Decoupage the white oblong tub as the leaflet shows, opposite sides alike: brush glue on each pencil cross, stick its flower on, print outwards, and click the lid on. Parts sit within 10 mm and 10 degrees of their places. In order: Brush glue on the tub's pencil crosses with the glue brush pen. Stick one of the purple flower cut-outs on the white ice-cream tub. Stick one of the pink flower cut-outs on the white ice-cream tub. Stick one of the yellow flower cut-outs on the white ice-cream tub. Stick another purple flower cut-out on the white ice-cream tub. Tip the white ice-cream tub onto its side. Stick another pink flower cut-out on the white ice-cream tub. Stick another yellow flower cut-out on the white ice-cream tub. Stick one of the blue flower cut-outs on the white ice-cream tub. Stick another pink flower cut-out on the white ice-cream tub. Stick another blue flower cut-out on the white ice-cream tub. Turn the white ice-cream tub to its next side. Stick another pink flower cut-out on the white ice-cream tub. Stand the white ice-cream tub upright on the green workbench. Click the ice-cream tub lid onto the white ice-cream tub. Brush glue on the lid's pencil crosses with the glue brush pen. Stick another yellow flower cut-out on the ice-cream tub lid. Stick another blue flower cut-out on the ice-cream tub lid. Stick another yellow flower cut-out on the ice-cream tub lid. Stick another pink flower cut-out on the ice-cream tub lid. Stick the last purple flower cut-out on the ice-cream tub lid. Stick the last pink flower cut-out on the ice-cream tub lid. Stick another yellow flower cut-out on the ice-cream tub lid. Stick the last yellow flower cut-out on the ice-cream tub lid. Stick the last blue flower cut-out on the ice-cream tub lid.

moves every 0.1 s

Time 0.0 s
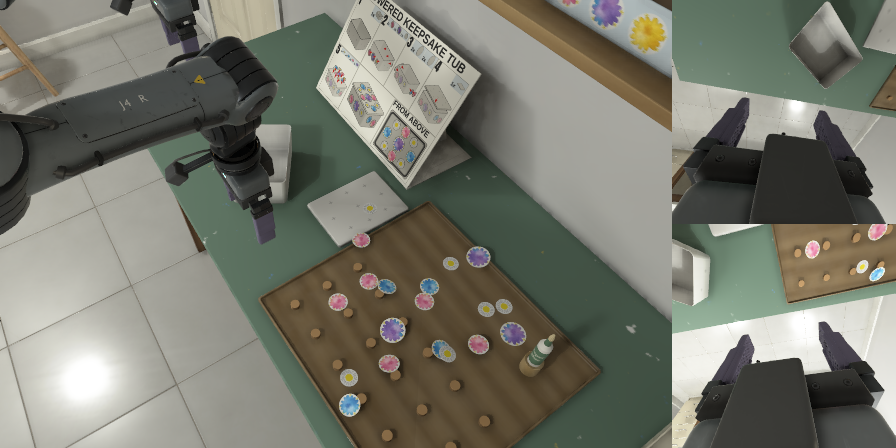C554 R467670378500600500554500416094e426580322 L428656467500600500554500416094e343625486

hold
hold
Le503499507
Le506498512
Le507497512
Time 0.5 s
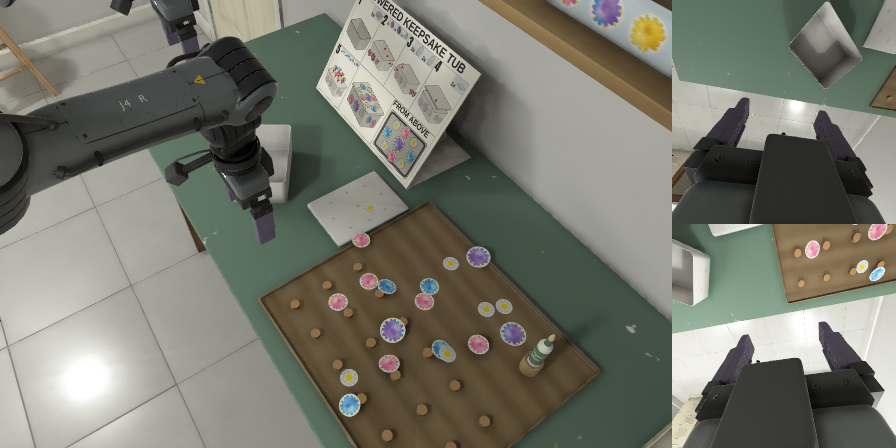C554 R467670378500600500554500416094e426580322 L428656467500600500554500416094e344625489

Le507497511
Le507496510
hold
hold
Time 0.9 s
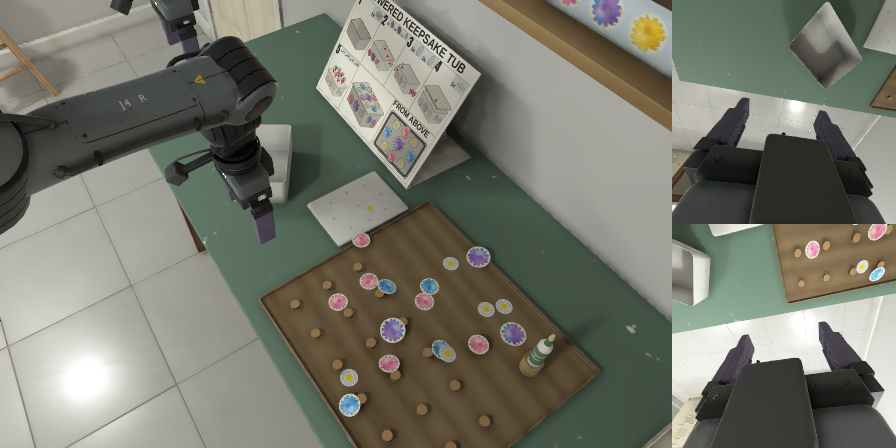C554 R467670378500600500554500416094e426580322 L428656467500600500554500416094e347623493

hold
hold
hold
B502496501
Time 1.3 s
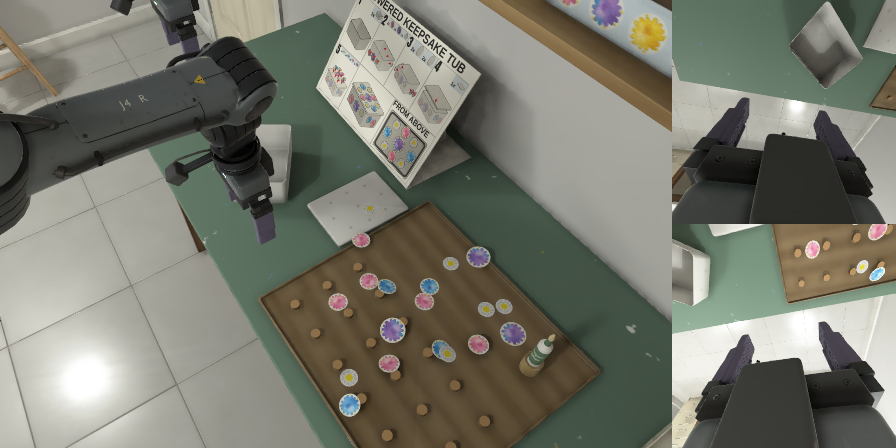C554 R467670378500600500554500416094e426580322 L428656467500600500554500416094e347623493

B505488503
B510479506
B514469508
B518461510
